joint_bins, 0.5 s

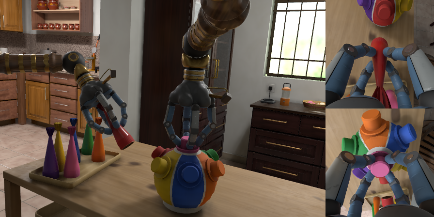R joints 13 68 -98 76 70 -77 -92, 695 56 208, 0 0 -100, -93 38 0, 37, tips 0 -27 179, 29 1 179, 0 29 179, -28 0 178. L joints -69 -39 67 112 69 -64 88, 546 294 200, 39 -58 -72, -22 -81 54, 30, tips 0 24 178, 25 0 178, 0 -26 178, -26 0 178. Torso joints 591. Camera 228 -653 466, 46 87 -19, 89 -46 6

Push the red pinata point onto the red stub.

126 127 125 123 129 133 126 54 128 101 144 162 129 150 127 163 150 94 128 150 141 155 116 100 173 153 70 20 128 128 128 128 128 128 128 128 128 128 128 128 128
